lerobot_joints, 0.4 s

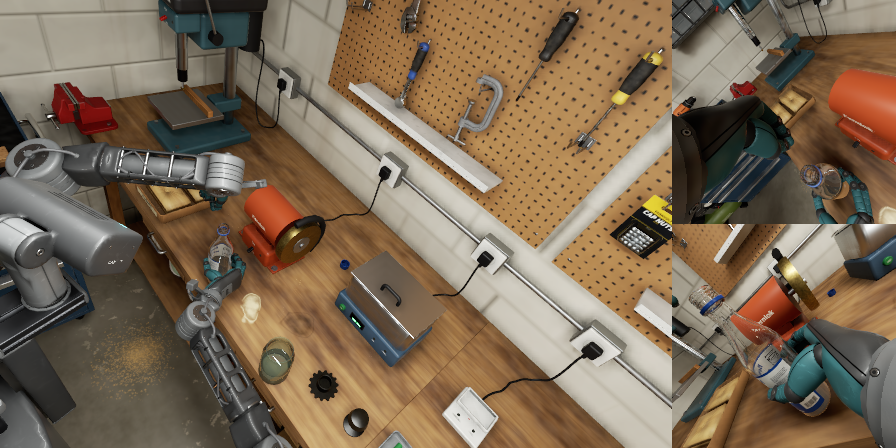R joints 50 17 -73 103 -15 -58 151, 583 129 88, 48 84 -26, 87 -50 -2, 56, tips 16 11 124, 21 81 125, 5 83 125, -12 83 121. L joints 111 25 -92 82 73 -115 108, 595 165 264, -1 0 -100, -48 -87 1, 0, tips 16 -49 122, 24 -53 125, 7 -50 124, -10 -40 61. Torso joints 629. Base. Camera 82 -360 1002, 67 26 -70, 56 -79 24
{"right_j1.pos": 49.6, "right_j2.pos": 17.5, "right_j3.pos": -72.6, "right_j4.pos": 102.8, "right_j5.pos": -15.0, "right_j6.pos": -57.9, "right_j7.pos": 150.8, "right_grip.pos": 59, "right_thumb_x.pos": 16.0, "right_thumb_y.pos": 11.1, "right_thumb_z.pos": 124.4, "right_index_x.pos": 21.2, "right_index_y.pos": 81.4, "right_index_z.pos": 125.2, "right_middle_x.pos": 4.6, "right_middle_y.pos": 83.4, "right_middle_z.pos": 125.4, "right_ring_x.pos": -11.8, "right_ring_y.pos": 83.2, "right_ring_z.pos": 121.4, "left_j1.pos": 110.9, "left_j2.pos": 25.2, "left_j3.pos": -91.5, "left_j4.pos": 82.1, "left_j5.pos": 73.1, "left_j6.pos": -115.4, "left_j7.pos": 108.1, "left_grip.pos": 0, "left_thumb_x.pos": 15.9, "left_thumb_y.pos": -49.3, "left_thumb_z.pos": 121.8, "left_index_x.pos": 23.5, "left_index_y.pos": -52.5, "left_index_z.pos": 125.1, "left_middle_x.pos": 7.1, "left_middle_y.pos": -50.0, "left_middle_z.pos": 123.8, "left_ring_x.pos": -9.8, "left_ring_y.pos": -40.1, "left_ring_z.pos": 60.6, "t1.pos": 628.8, "forward.pos": 0.0, "left.pos": 0.0, "turn_left.pos": 0.0}

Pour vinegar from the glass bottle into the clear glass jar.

{"right_j1.pos": 49.3, "right_j2.pos": 17.5, "right_j3.pos": -72.6, "right_j4.pos": 102.7, "right_j5.pos": -15.2, "right_j6.pos": -57.8, "right_j7.pos": 151.0, "right_grip.pos": 44, "right_thumb_x.pos": 17.0, "right_thumb_y.pos": 34.0, "right_thumb_z.pos": 121.4, "right_index_x.pos": 20.2, "right_index_y.pos": 69.4, "right_index_z.pos": 124.2, "right_middle_x.pos": 4.6, "right_middle_y.pos": 77.4, "right_middle_z.pos": 124.4, "right_ring_x.pos": -11.8, "right_ring_y.pos": 80.2, "right_ring_z.pos": 121.4, "left_j1.pos": 113.0, "left_j2.pos": 25.3, "left_j3.pos": -93.6, "left_j4.pos": 81.9, "left_j5.pos": 75.0, "left_j6.pos": -114.4, "left_j7.pos": 107.9, "left_grip.pos": 0, "left_thumb_x.pos": 14.9, "left_thumb_y.pos": -38.8, "left_thumb_z.pos": 121.3, "left_index_x.pos": 26.5, "left_index_y.pos": -57.2, "left_index_z.pos": 125.4, "left_middle_x.pos": 4.4, "left_middle_y.pos": -56.9, "left_middle_z.pos": 125.6, "left_ring_x.pos": -9.8, "left_ring_y.pos": -40.1, "left_ring_z.pos": 65.2, "t1.pos": 627.9, "forward.pos": 0.0, "left.pos": 0.0, "turn_left.pos": 0.0}
